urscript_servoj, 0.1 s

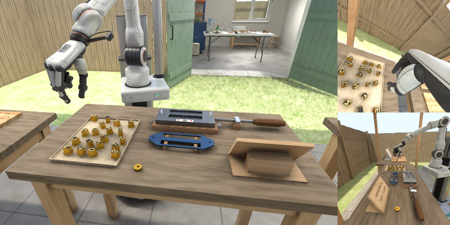R joints 26 -4 120 -27 30 21, 546 -253 1020, 5 -3 -100, 77 -64 6, 21, tips 21 37 176, 22 96 178, 9 62 106, -14 57 94, -31 55 84. Torso joints 471. Base. Camera 1246 -39 1294, -86 17 -47, 20 98 -1
servoj([0.4568, -0.0751, 2.0981, -0.4781, 0.5240, 0.3603])
rq_move(216)
set_thumb([0.021, 0.037, 0.176])
set_index([0.022, 0.096, 0.178])
set_middle([0.009, 0.062, 0.106])
set_ring([-0.014, 0.057, 0.094])
set_little([-0.031, 0.055, 0.084])
set_torso([0.471])
set_base([0.000, 0.000, 0.0000])

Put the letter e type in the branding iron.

servoj([0.4585, -0.0814, 2.0897, -0.4714, 0.5380, 0.3440])
set_thumb([0.021, 0.037, 0.177])
set_index([0.021, 0.097, 0.178])
set_middle([0.009, 0.061, 0.106])
set_little([-0.030, 0.055, 0.084])
set_torso([0.446])
